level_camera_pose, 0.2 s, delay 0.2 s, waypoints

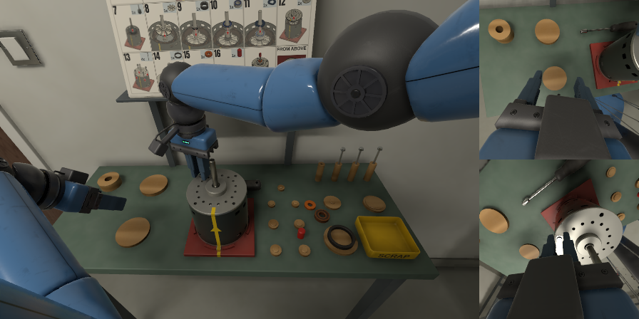R -115 372 408, 0 100 0, 92 0 -40, 18. L -321 378 333, 20 82 54, 94 0 -34, 66. Base. Camera 1314, -3 64 77, 100 5 0
R471593352500600500592500460018 L420594333520582554594500466066 B500500500

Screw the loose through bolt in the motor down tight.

R471593352500600500587500550018
